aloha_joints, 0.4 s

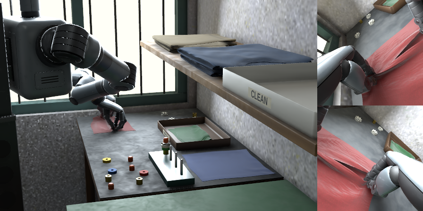R joints 66 -6 -97 75 33 -91 126, 443 201 16, 2 0 -100, 94 -34 1, 0, tips 14 43 120, 24 50 125, 6 61 122, -13 52 121. L joints -9 58 -14 110 51 -43 2, 498 361 17, 2 -1 -100, -94 35 -2, 0, tips 17 -33 122, 23 -47 124, 6 -48 124, -13 -48 121. Torso joints 633. Base. Camera -482 -1568 633, 53 81 -26, 84 -55 -1
[-0.156, 1.009, -0.248, 1.925, 0.884, -0.755, 0.039, 0.00, 0.017, -0.033, 0.122, 0.023, -0.047, 0.124, 0.006, -0.048, 0.124, -0.013, -0.048, 0.121, 1.154, -0.106, -1.690, 1.306, 0.577, -1.593, 2.199, 0.00, 0.014, 0.043, 0.120, 0.024, 0.050, 0.125, 0.006, 0.061, 0.122, -0.013, 0.052, 0.121, 0.633, 0.000, 0.000, 0.000]

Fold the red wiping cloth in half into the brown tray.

[-0.155, 1.015, -0.244, 1.926, 0.892, -0.760, 0.038, 0.00, 0.024, -0.076, 0.098, 0.022, -0.020, 0.108, 0.006, -0.033, 0.116, -0.012, -0.048, 0.120, 1.157, -0.104, -1.683, 1.312, 0.581, -1.601, 2.196, 0.00, 0.023, 0.079, 0.098, 0.021, 0.020, 0.108, 0.006, 0.054, 0.120, -0.013, 0.051, 0.121, 0.633, 0.000, 0.000, 0.000]
